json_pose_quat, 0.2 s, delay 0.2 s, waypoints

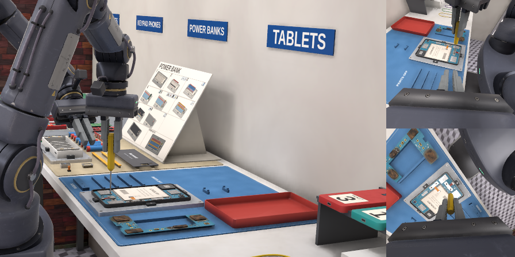R 330 32 987, 0 0 -100, -85 53 0, 15. L 315 187 973, 15 -77 -63, -98 -18 -1, 9. Base. Camera -86 -1355 1301, 40 90 -18, 92 -40 4
{"right": {"position": [0.330, 0.032, 0.987], "rotation": [0.002, -0.484, 0.875, 0.002], "gripper": 0.015}, "left": {"position": [0.315, 0.187, 0.973], "rotation": [0.274, 0.692, -0.578, 0.335], "gripper": 0.009}, "base": [0.000, 0.000, 0.000]}

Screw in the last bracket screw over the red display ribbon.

{"right": {"position": [0.329, 0.031, 0.987], "rotation": [0.003, -0.832, 0.555, 0.004], "gripper": 0.000}, "left": {"gripper": 0.010}}
